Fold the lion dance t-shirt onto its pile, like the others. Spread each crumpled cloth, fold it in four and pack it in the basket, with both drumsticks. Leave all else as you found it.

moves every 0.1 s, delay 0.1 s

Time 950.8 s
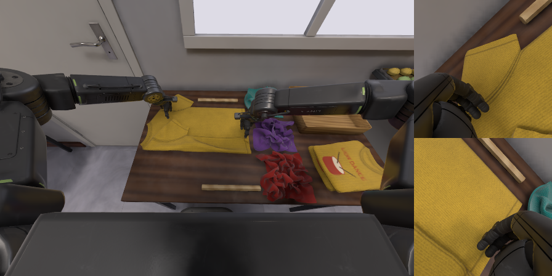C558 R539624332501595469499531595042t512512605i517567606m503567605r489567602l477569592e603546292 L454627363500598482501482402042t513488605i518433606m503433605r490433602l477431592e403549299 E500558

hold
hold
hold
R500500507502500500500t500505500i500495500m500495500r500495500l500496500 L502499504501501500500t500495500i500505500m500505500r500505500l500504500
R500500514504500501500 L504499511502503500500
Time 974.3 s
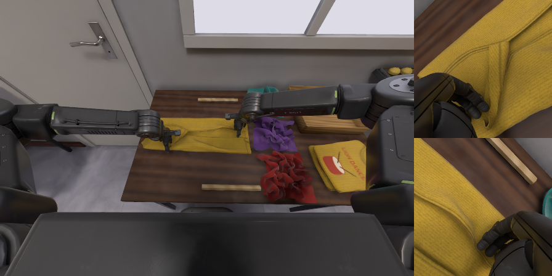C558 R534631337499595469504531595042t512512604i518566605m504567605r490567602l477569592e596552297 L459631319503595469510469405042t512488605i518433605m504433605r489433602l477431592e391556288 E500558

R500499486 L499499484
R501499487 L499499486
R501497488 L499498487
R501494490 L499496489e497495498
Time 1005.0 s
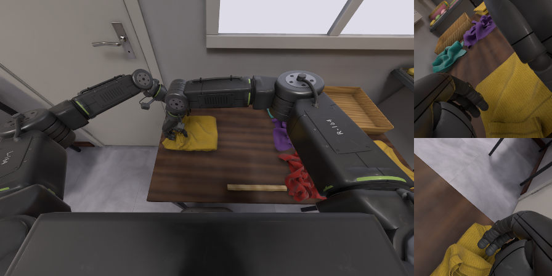C558 R471619323532595498406533505046t512510605i518569605m504568605r489569602l477571592e551559311 L471619353511599501401511495046t513490604i518431605m503431605r490431602l477430592e400570294 E500558

hold
hold
hold
R505498498501500503500t500502500i500498500m500498500r500498500l500498500 L506498499500501502500t500498500i500502500m500502500r500502500
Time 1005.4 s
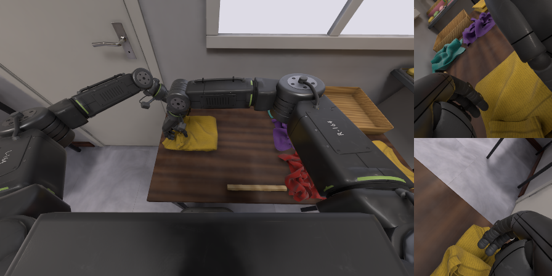C558 R471619323531595498405531505046t512510605i518569605m504568605r489569602l477571592e552560311 L470619353509600500401509494046t513490604i518431605m503431605r490431602l477430592e400569294 E500558

R509497498501500505500t501505499m500499500 L511496499500501504500t500495500m500501500l500502500
R514496499501500508500t500502500m500498500 L517495499500501506500t500490499i500505500m500502500
R518496499501500510500t500505500i500497500 L522495499499501508500t500498500i500501500m500501500
R521496499501500512500t500499500i500499500 L525496499499501509500t500502500
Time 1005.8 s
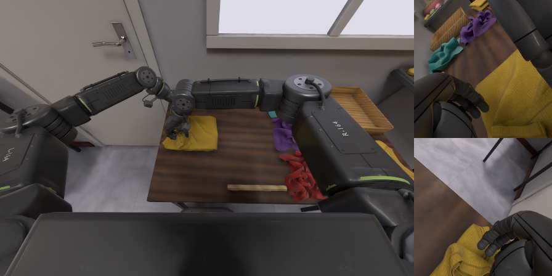C558 R473618323526597499404526505042t513513604i518567605m504567605r489567602l477569592e556561311 L473618353505600500400505495038t513484604i518435605m503432605r490433602l477431592e402569295 E500558

R523496499501500513500 L527495500500501510500e523488518
R526496499501500514500i500501500 L528496499500501511500e526488519
R528497499501500515500 L530496499500501511500e528486519
R530498499501500516500 L532497499500501512500
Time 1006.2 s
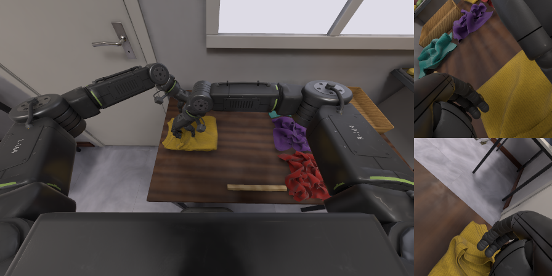C558 R479617323513599500401513505042t513512604i518566605m504566605r489567602l477569592e568563309 L481617353495600499400495496041t513487604i518434605m503433605r490433602l477432592e408565300 E500558

R531498499501500517500 L533498499500501512500
R532499499500500517500 L534499499500501513500
R532499499500500517500e547513474 L534500499500501514500
R534501499500500518500e545513471 L536503499500501514500
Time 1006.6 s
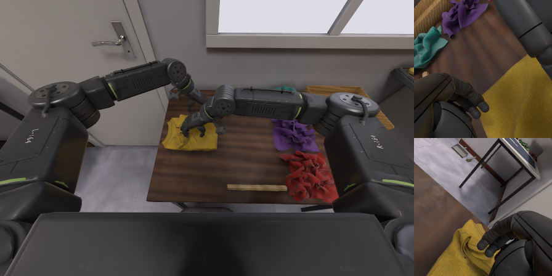C558 R487616323497600501400497505042t513512604i518567605m504566605r489567602l477569592e582567303 L489616353484599499401484497041t513487604i518434605m503433605r490433602l477432592e418561306 E500558

R536504500501500518500 L537505499500501514500
R538507500501500518500 L538509498500501514500
R539511501501499518500 L537512498500501513500
R538514500501499518500 L533515498501501513500
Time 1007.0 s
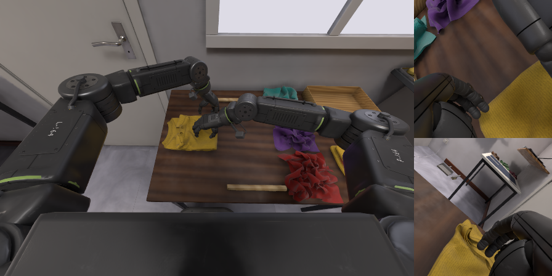C558 R496617323478598501402478505042t513512604i518567605m504566605r489567602l477569592e596571294 L499618353470595499405470498041t513487604i518434605m503433605r490433602l477432592e432559310 E500558

R534517501501499517500 L528516499501501512500
R528519501501500515500 L520517499501500511500
R521521500500500514500 L513518499501500510500
R513522500500500512500 L508519498500500509500
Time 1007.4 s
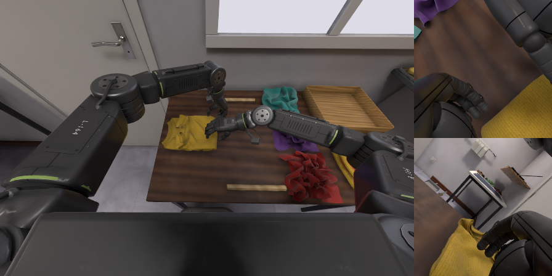C558 R507622323459591502409459503042t513512604i518567605m504566605r489567602l477569592e604579282 L508623353456590499410456499041t513487604i518434605m503433605r490433602l477432592e447560312 E500558

R508524499500500511500 L504521498500500507500
R503525499501500509500 L502521499500500506500
R501525499501500507500 L500519499501500505500
R500518499 L499514499
